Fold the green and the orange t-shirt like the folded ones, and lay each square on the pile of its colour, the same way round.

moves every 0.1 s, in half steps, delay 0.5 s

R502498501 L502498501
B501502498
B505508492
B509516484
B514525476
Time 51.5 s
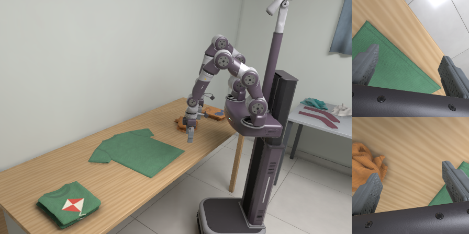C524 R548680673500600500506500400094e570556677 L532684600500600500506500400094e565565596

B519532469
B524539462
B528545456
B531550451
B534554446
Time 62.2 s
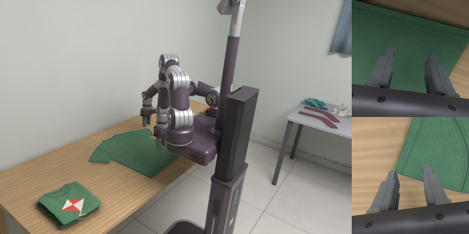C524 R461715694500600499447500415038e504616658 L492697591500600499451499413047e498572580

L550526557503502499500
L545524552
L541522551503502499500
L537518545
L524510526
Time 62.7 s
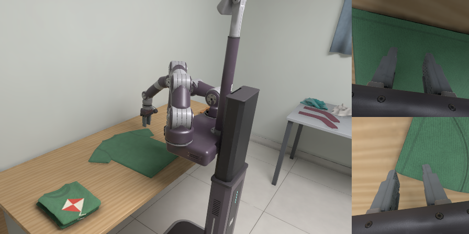C524 R461715694500600500447500415038e504616658 L507706611500600499449499414041e509582591

L509502508501502498497
L500498500501502498497
hold
hold
L509504508
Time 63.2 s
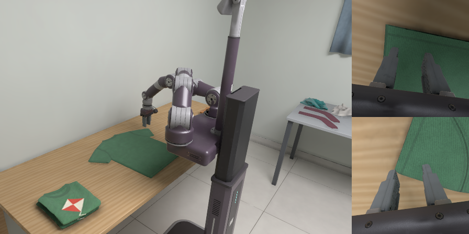C524 R461715694500600500447500415038e504616658 L518713625500600499448499415038e517592597

L521510522
L522510520
R501498498 L501498498500500500500
hold
hold
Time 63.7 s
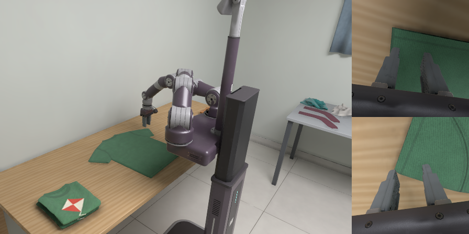C524 R461715694500600500447500415038e504616658 L519713626501600500447500415035e517592597

hold
hold
hold
R502496496500502500500 L501498498 B500499501
R505496498 L501498498502502501500 B499498503
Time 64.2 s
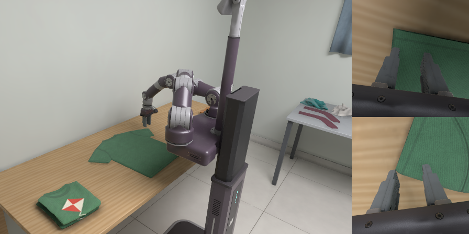C524 R461715694500600500447500415038e504616658 L520714627501600499447499415035e518593598

R506498501500502500500 L500498496 B499497506
R508498501500502500500 L500498496500504500500 B499496508
R508498501500504500500 L501498494 B499494509
R512498503500506500500 L501498494500504500500 B498493511
R514498504 L501498494500506500500 B498492513
R516496503502504501500 L501498492500506500500 B498491514
R516496503502506501500 L500500489500506500500 B497490515
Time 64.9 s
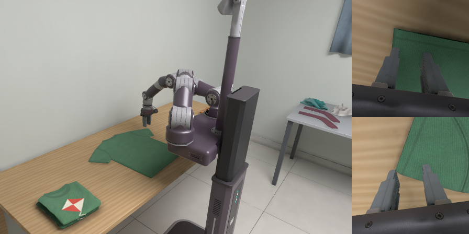C524 R461715694500600500447499415038e504616658 L520714627500600500447500415035e518593597

R517498505500508500500 L500500491500506500500 B497490517
R519496506500508500500 L501498492500508500500 B497489519
R519496506500508500500 L501496492500508500500 B497488520
R522498505500508500500 L500498491500508500500 B497487521
R523498508500510500500 L500500489502508501500 B497486522
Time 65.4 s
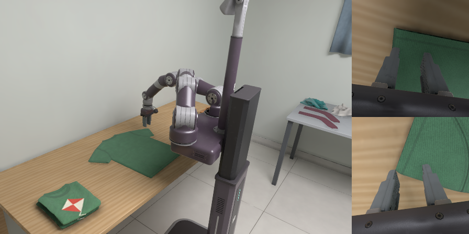C524 R461715694499600500447500415038e504614660 L520714627501600499447500415035e519593599

R523498508500510500500 L500500489502510501500 B497486523
R523498508501510498500 L501498487500510500500 B496486524
R524498506501510498500 L501498487500510500500 B496485524
R525496507500510500500 L501498487500510500500 B496485525
R526498509500510500500 L502498490500510500500 B496485525
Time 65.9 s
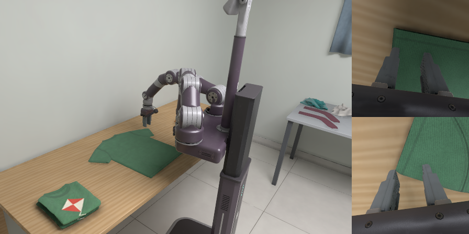C524 R461715694499600500447499415038e503611663 L519714627501600499447500415035e521592600

R525498509500510500500 L500498489500510500500 B496485525
R525498509500510500500 L499498487500510500500 B496484525
R525496509500510500500 L500498489500510500500 B496484525
R525498507500510500500 L500500489500510500500 B496485525
R525498507500508500500 L500500489500510500500 B497485524
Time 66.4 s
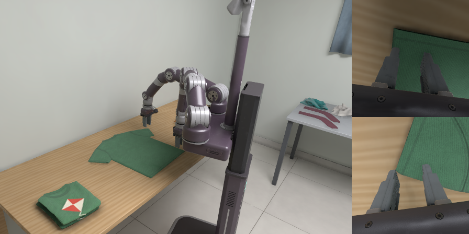C524 R461715694500600500446499416038e502608666 L520714627501600500447500415035e523591602

R525498507500508500500 L501498487500508500500 B497485524
R520496509502510501500 L501498487500508500500 B497486524
R523498508500510500500 L502498490500510500500 B496487523
R522498505500508500500 L502498490500510500500 B496487521
R522496505501508498500 L502498490500508500500 B497487520
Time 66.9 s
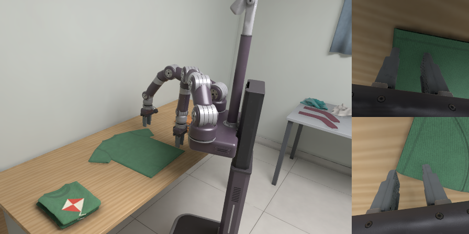C524 R461715694500600499446499416038e501605670 L520714627501600499447500415035e525591604

R521496507501508498500 L501498492500506500500 B497488519
R517498505500506500500 L499500493500506500500 B497489517
R515498505500506500500 L501500492500506500500 B498491516
R515496505500506500500 L502498490500506500500 B498492515
R514498504500506500500 L501498492500506500500 B498492513
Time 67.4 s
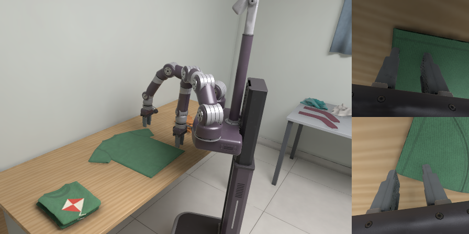C524 R461715694499600500447499416038e499603673 L520714627501600499447500415035e527590606

R512498503 L501498494 B498493511
R510498502500504500500 L502498496499504502500 B499494509
R509498500 L502498496 B499495508
R507498499 L502498496502502501500 B499496506
B499498504
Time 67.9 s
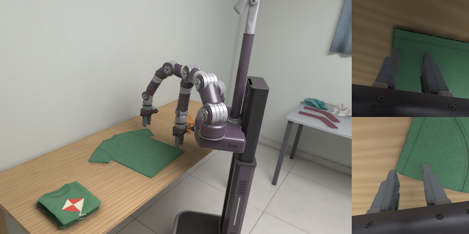C524 R461715694500600499447500415038e498601675 L519714627501600499447500415035e527590608

R503496499502502501500
hold
R501498498500500500500
hold
R503498499
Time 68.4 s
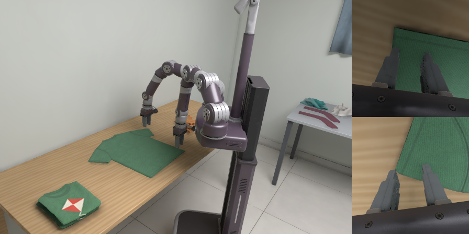C524 R461715694500600499447499415038e497600676 L519714627501600500447500415035e528589609

hold
hold
hold
R502506496 L504508500
R500514496 L507520503
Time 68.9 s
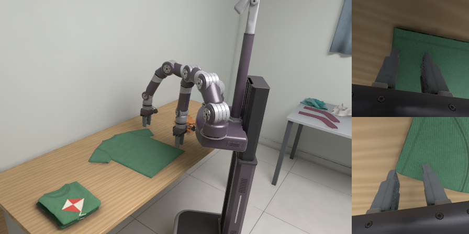C524 R461715694500600500447500415038e497600676 L519714627501600500448500415035e528589609

R499522493 L509528504
R499524493 L509532504
R499522493 L509530504
R499518493502498501500 L507524503502500501500
R500512496 L505514502
R501508498500500500500 L503508499
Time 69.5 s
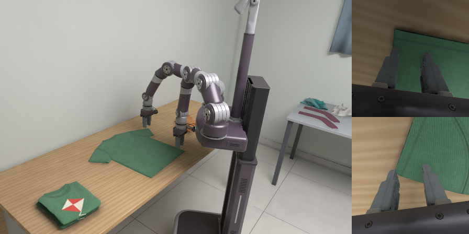C524 R461717694500600500447500415038e497602676 L520716627501600500448500415035e528591610

R503506499 L501506498
R503504499 L501506498
R501504498 L503506499
R501504498 L503506499500500500497
L501502498500500500509
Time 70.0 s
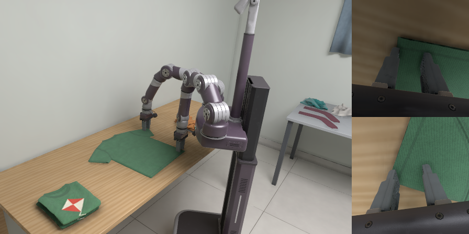C524 R460722693500600500447500415038e495606676 L522722629500600500448500415035e529598613

hold
hold
hold
hold
hold
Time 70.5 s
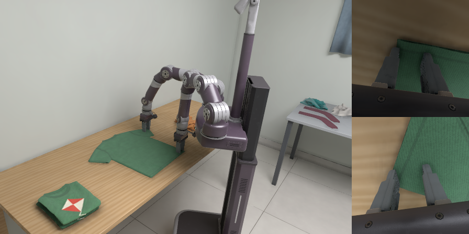C524 R460725693500600500447500415038e495608676 L522724629500600500448500415032e529599613

hold
R503496497
hold
R502496496
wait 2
R501500498 L502504496
R501502498500500500494 L502504496500502500494
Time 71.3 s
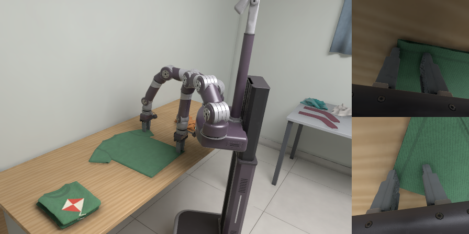C524 R460725693500600500447500415038e495608676 L522724629500600500448500415034e528599613

R500500496 L500504496
R499498493500500500490 L498504495500500500494
R497498492 L497504492
R497500492500500500492 L498504490502500501495
R497498492 L498504490
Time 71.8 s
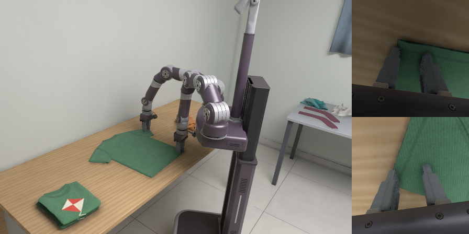C524 R461725692500600500447500415038e495608676 L522724629500600500448500415033e528600613

R498498490502500501494 L498504490500500500494
R498498490 L498504490
R497498492500500500496 L498504490500500500497
R497498492 L499504488
R497498492500500500497 L498504490
